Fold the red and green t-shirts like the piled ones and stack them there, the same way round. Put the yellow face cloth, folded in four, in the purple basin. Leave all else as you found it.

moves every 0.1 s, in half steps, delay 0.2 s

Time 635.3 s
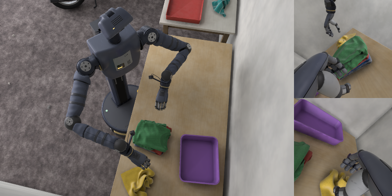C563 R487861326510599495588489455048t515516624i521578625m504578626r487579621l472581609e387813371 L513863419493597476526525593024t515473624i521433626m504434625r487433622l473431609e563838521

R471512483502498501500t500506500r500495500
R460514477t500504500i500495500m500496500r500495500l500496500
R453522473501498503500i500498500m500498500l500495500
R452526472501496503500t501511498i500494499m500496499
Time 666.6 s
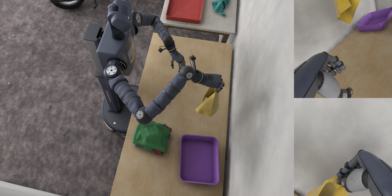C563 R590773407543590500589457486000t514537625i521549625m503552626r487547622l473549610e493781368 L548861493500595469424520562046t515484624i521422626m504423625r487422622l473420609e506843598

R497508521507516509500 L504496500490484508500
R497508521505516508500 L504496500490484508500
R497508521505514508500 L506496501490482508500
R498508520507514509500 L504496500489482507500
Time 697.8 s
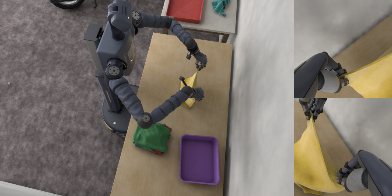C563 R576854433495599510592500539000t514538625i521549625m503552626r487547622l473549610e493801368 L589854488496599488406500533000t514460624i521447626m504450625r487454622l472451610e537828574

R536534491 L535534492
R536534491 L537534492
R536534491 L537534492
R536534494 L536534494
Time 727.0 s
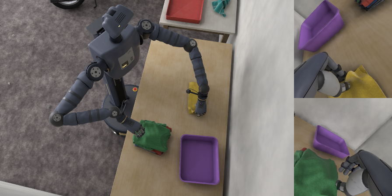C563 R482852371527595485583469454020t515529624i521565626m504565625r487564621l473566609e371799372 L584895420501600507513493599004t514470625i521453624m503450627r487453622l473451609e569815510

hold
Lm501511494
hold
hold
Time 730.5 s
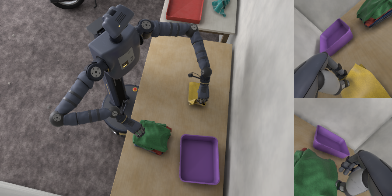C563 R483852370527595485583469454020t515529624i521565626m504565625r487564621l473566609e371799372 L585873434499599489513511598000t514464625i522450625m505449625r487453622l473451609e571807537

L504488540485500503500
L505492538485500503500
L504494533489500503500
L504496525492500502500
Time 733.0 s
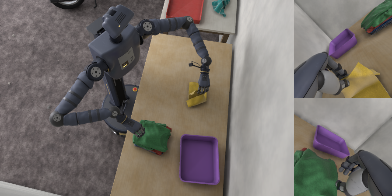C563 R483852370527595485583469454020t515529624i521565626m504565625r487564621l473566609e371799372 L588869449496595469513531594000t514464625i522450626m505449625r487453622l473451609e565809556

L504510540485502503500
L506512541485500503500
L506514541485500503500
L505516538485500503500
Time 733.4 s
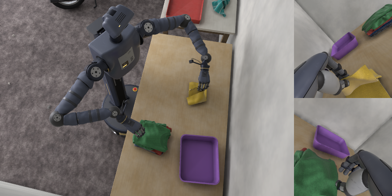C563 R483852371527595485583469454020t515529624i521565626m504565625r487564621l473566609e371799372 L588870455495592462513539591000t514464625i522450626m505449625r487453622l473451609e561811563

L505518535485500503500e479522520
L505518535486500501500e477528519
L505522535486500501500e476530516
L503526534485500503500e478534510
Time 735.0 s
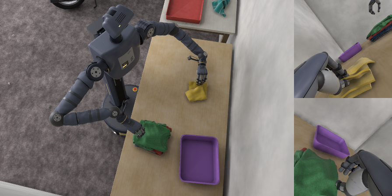C563 R483852371527595485583469454020t515529624i521565626m504565625r487564621l473566609e371799372 L592890480490572431510569571000t514463625i522450626m505449626r487453622l473451609e543838567

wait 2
Lt505465483
L499500497t504474488i498514493m499505496r500496500l499496501
L499500495t502492497i499497500m499495499r500489501l499491501e493512496
L499500495t500506500i498488500m499489500r500485501l500487500e490516494
L499502497t501508500i495486500m500488500r501490500l500485500e492512493
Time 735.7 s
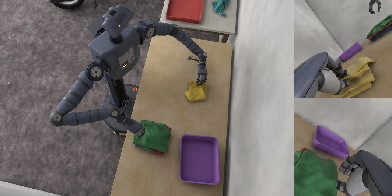C563 R483852371527595485583469454020t515529624i521565626m504565625r487564621l473566609e371799372 L592890480490572431509569572000t514463625i522450626m505449626r487453622l473451609e543838566

L499502497t501511501i497486499m500490500r500492499l501491499e494510494
L500500496t500505501i499494500m500496500l500495500e494510494
L499500495t500501500i500499500e496510495
Lm500501500
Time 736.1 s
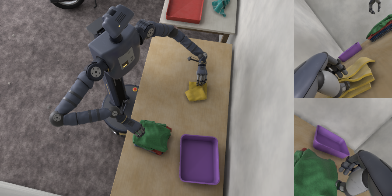C563 R483852370527595485583469454020t515529624i521565626m504565625r487564621l473566609e371799372 L592890479490572431509569571018t515470624i521437625m504436625r488439622l472434609e542841565

L500500500
hold
hold
hold
Le490516494
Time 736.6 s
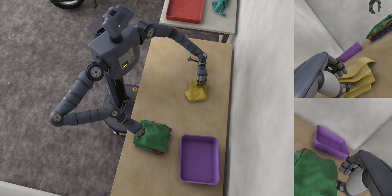C563 R483852371527595485583469454020t515529624i521565626m504565625r487564621l473566609e371799372 L592891478490572431509569571020t515471624i521436625m504436625r487436621l472433609e541842565

Le479530485
Le474536480
Le475534476
Le476534474
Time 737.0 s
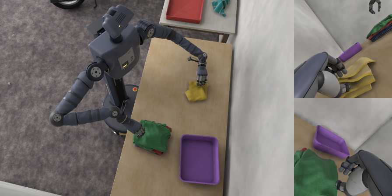C563 R483852370527595485583469454020t515529624i521565626m504565625r487564621l473566609e371799372 L592890478490572431510569571020t515471624i521436625m504436625r487436621l472433609e539845563

Le478534471
L501500503t500503500i500497500m500497500r500497500l500497500e480530472
L503496511e486516485
L504492521501498498500e492504502
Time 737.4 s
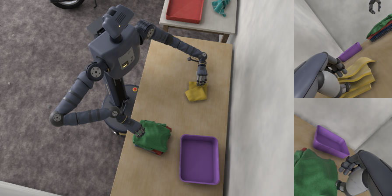C563 R483852371527595485583469454020t515529624i521565626m504565625r487564621l473566609e371799372 L592891478490572431509569571020t515471624i521436625m504436625r487436621l472433609e533853558

L505488535504498498500e492494518
L503486541505496499500e491488532
L501480538508494498500e487486539
L495474527512490500500
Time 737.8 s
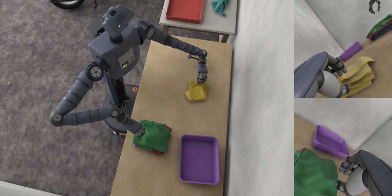C563 R483852370527595485583469454020t515529624i521565626m504565625r487564621l473566609e371799372 L593889484492573433509568573026t515474624i521433625m504433625r487433621l472430609e531854557

L491468520514484499500
L484464516516480500500
L479462513516478500500
L476466509516474500500
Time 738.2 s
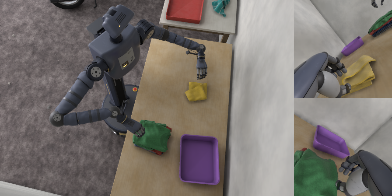C563 R483852370527595485583469454020t515529624i521565626m504565625r487564621l473566609e371799372 L592883490499580439502561579026t515474624i521433625m504433625r487433621l472430609e526851567

L475474506515472502500
L475484504512474503500
L472492500510476503500e470472538
L469496493508474502500
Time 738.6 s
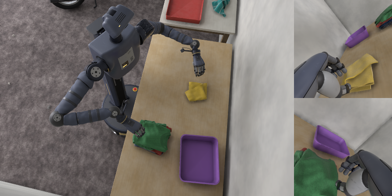C563 R483852371527595485583469454020t515529624i521565626m504565625r487564621l473566609e371799372 L587877492509586450486550585026t515474624i521433625m504433625r487433621l472430609e518845579

L464498486508474502500
L460498481508474502500
L461498475505474503500
L462498470505474503500
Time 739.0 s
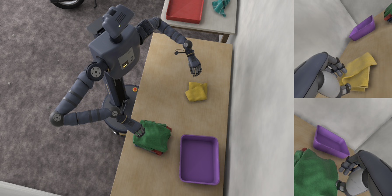C563 R483852371527595485583469454020t515529624i521565626m504565625r487564621l473566609e371799372 L580876491516590459468544584026t515474624i521433625m504433625r487433621l472430609e512839587

L466498471505472503500
L472498469505472503500e439574441
L479498469505472503500e447570432
L484500468505472503500
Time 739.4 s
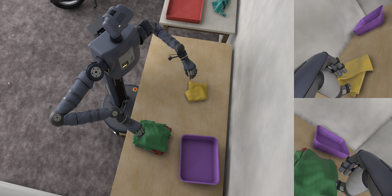C563 R483852371527595485583469454020t515529624i521565626m504565625r487564621l473566609e371799372 L572876485521591466451540577026t515474624i521433625m504433625r487433621l472430609e503846584

L490504466505472503500
L492508465505472503500
L492514465502472504500
L491518464502474504500e465534421
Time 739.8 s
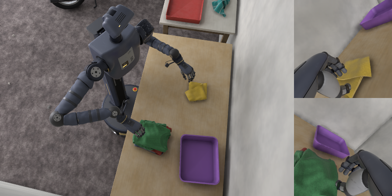C563 R483852371527595485583469454020t515529624i521565626m504565625r487564621l473566609e371799372 L569876478525593474435536566026t515474624i521433625m504433625r487433621l472430609e492860567

L492524463503474502500e474524434
L492526463503474502500e478518438
L492526465502476504500e485512447
L492522470502478504500e492508458
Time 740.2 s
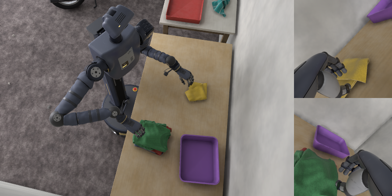C563 R483852370527595485583469454020t515529624i521565626m504565625r487564621l473566609e371800372 L567881470528594481422534552026t515474624i521433625m504433625r487433621l472430609e484868550

L495516476502484501500e496506472
L497512485500490500500e497504482
L498506492e499502490
L499502497500498500500e499500497
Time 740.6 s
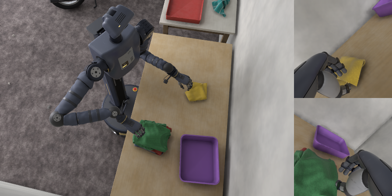C563 R483852370527595485583469454020t515529624i521565626m504565625r487564621l473566609e371799372 L566885465528595486414531541026t515474624i521433625m504433625r487433621l472430609e481870540

hold
hold
L500504500e505500508
L500506500499500497500e509498517
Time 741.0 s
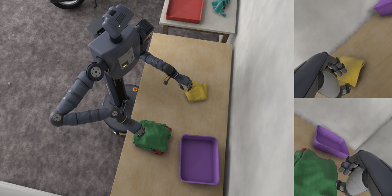C563 R483852370527595485583469454020t515529624i521565626m504565625r487564621l473566609e371799372 L566885464529595487414532539026t515474624i521433625m504433625r487433621l472430609e481870539

L501510498499500495500e508498518
L503514499497502494500e505496519
L504518498497500494500e503496518
L505520496498500492500e501496514
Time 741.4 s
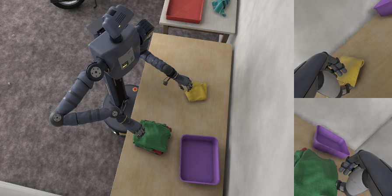C563 R483852371527595485583469454020t515529624i521565626m504565625r487564621l473566609e371799372 L566887463531594486415534539026t515474624i521433625m504433625r487433621l472430609e482870542

L503520495496500491500e500496512
L503520495496500491500e499498513
L502518497497500494500e501498510
L502514497497500494500e501498510
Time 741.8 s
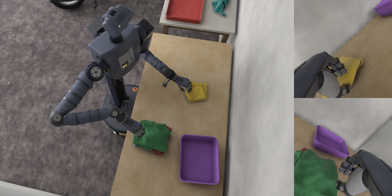C563 R483852370527595485583469454020t515529624i521565626m504565625r487564621l473566609e371799372 L567891462537592483417540538026t515474624i521433625m504433625r487433621l472430609e483869545

L501512498e506498510
L501508498498500496500e508498510
hold
hold
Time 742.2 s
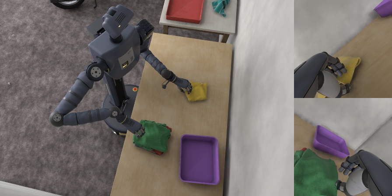C563 R483852370527595485583469454020t515529624i521565626m504565625r487564621l473566609e371799372 L568894462540590482419544538026t515473624i521433625m504433625r487433621l472430609e484869547

hold
L503504499t500496500i500505500m500505500r500504500l500506500e509500505
Le517498507
L505502499t500496500i500505500m500505500r500504500l501506500
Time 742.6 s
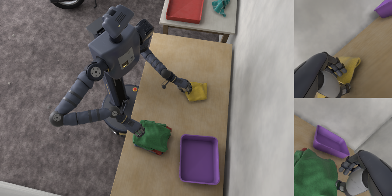C563 R483852370527595485583469454020t515529624i521565626m504565625r487564621l473566609e371799372 L568894462541589481419545537025t515473624i521433625m504433625r487433621l472430609e484869548

Lt500497500i500505500m500505500r500505500l501506500e518498508
L503500499i500505500m500505500l500506500
L503500499t500497500i500505500m500505500r500505500l500506500
L503500499t500497500i500505500m500505500r500505500l500506500
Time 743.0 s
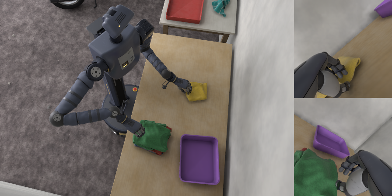C563 R483852370527595485583469454020t515529624i521565626m504565625r487564621l473566609e371799372 L568894461541589481419545537013t515468624i521439625m504439625r487439621l473439610e488868549

L503500499t500497500i500505500m500506500r500505500l500506500
L503500499t500496501i500506500m500506500r500505500l500506500
L503500499t500496500i500506499m500506499r500505500l500506499
Lt500495500i500506499m500507499r500505500
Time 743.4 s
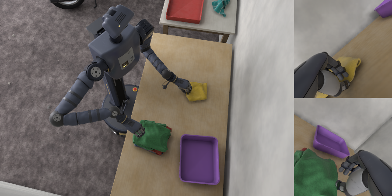C563 R483852370527595485583469454020t515529624i521565626m504565625r487564621l473566609e371799372 L569894461541589481419545537005t515465624i521445626m504445626r487444622l472446610e489868549

Lt500494500i500505499m500506500r500505500
Lm500505500r500505500
Lt500493499
Lt500492499
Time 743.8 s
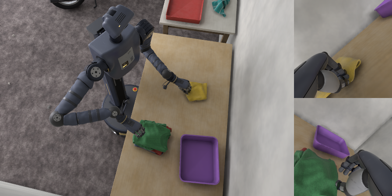C563 R483852370527595485583469454020t515529624i521565626m504565625r487564621l473566609e371799372 L569894461541589481419545537000t515461625i521450626m504451626r487450622l472451609e489868549

Lt501485494i499508497m501504497
Lt503472487i498515493m501507495
Lt505464480i497521490m501510494
hold
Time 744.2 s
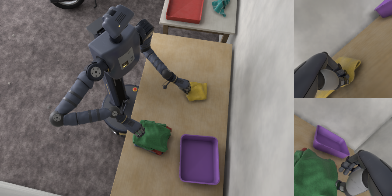C563 R483852370527595485583469454020t515529624i521565626m504565625r487564621l473566609e371799372 L569894461541589481419545537000t514457625i522450626m504454625r487453622l472451609e489868549

Lm501509495
Lt504468482
Lt504468482
hold
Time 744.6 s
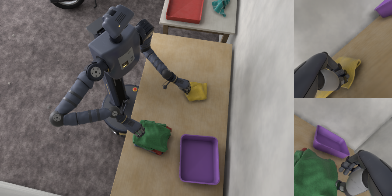C563 R483852370527595485583469454020t515529624i521565626m504565625r487564621l473566609e371799372 L569894461541589481419545537000t515454624i522449626m505454625r487453622l472451609e489868549

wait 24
L502498501
L502494501500502500500
L504488500
L506484501500502500500
L505480503502502501500
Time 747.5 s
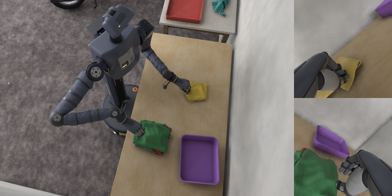C563 R483852370527595485583469454020t515529624i521565626m504565625r487564621l473566609e371799372 L569894461541589481419545538000t514454623i522450626m504454625r487453622l472451609e490868550

L505478503502504501500
L505478503499504502500
L507478504499504502500
L506480501
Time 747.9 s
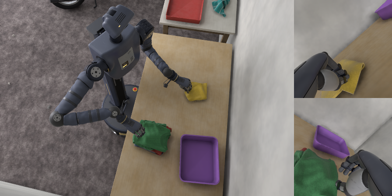C563 R483852370527595485583469454020t515529624i521565626m504565625r487564621l473566609e371799372 L570890461540590481420545540000t514454623i522450626m504454625r487453622l472451609e493868551

L506484501500502500500t501503501i499500500m500495501r500496500l500497500
L503486502t500504501i500499500l500496500
L502490501t500504500i500499500m499495501
Lt500499499i500502500
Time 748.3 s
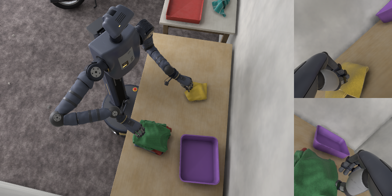C563 R483852370527595485583469454020t515529624i521565626m504565625r487564621l473566609e371799372 L572886462539590480420544541000t514454624i522449626m504454625r487452622l472451609e496867553

Lt500499499i500499500
L500500500t501497499i501500500m500501500
Lt501496498i500502499m501501499
hold
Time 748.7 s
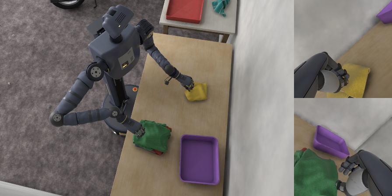C563 R483852370527595485583469454020t515529624i521565626m504565625r487564621l473566609e371799372 L572884462539590479421544541000t514458624i522449626m503449626r487449622l472447609e497867553

L500500500501500503500t501502500i500497500m500496500r500495500l500495501
L500502500502500504500t500512501i500489501m500489501r500489500l499490501
L501504498503500506500t500518501i500486500m500485501r500486500l500483500
L501508498505498508500t500516500i499484500m501489499r501490500
L501508498506496510500m500491499r500491500l501492500
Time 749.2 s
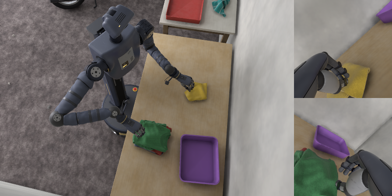C563 R483852370527595485583469454020t515529624i521565626m504565625r487564621l473566609e371799372 L572884462538590480420543542000t514460624i522446626m503445626r487444622l472443610e498867553

L500508496506498510500t501503500i499495499l501496500
L500508496506498510500i499499500
L499508497505496512500
L499506497504496509500
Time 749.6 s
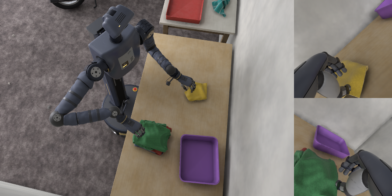C563 R483852370527595485583469454020t515529624i521565626m504565625r487564621l473566609e371799372 L572886462533593484417537542029t514475624i522431626m504433625r488433622l472429609e500868550

L501506498504498509500
L501506498503498506500
L503504499502498504500
L500502500
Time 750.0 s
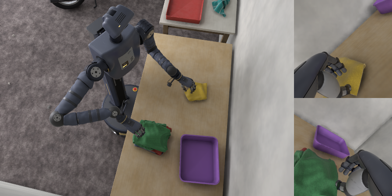C563 R483852370527595485583469454020t515529624i521565626m504565625r487564621l473566609e371799372 L572888461525596488413528541030t515476624i521430626m504431625r487430622l473428609e502869547

hold
hold
L500502500501500503500
L500504500
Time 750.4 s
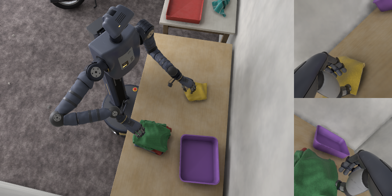C563 R483852370527595485583469454020t515529624i521565626m504565625r487564621l473566609e371799372 L572889461523597489412526541030t515476624i521430626m504431625r487430622l473428609e503869546

L503508499502500504500
L501510498501500505500
L501512498503500506500
L502514501503500506500
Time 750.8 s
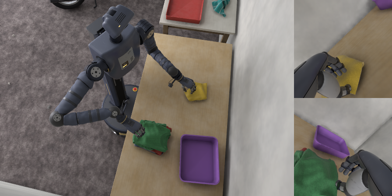C563 R483852370527595485583469454020t515529624i521565626m504565625r487564621l473566609e371799372 L572890461521597491412523541030t515476624i521430626m504431625r487430622l473428609e503869545

L500514500503500506500
L500512500503500506500
L501510498501500505500
hold
